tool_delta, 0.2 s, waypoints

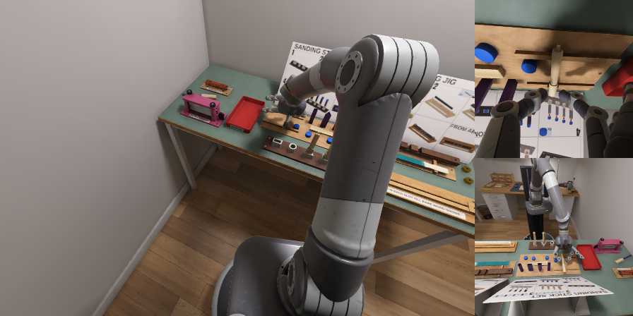R 253 654 727, 20 83 52, -91 -3 40, 21, tips 0 -24 176, 30 124 157, 0 21 178, -30 125 157. Base. Camera 715, 0 82 58, 100 0 0

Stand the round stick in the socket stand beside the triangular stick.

R514498519500500500501t500500500i500501499m500501500r500500500 B500500500
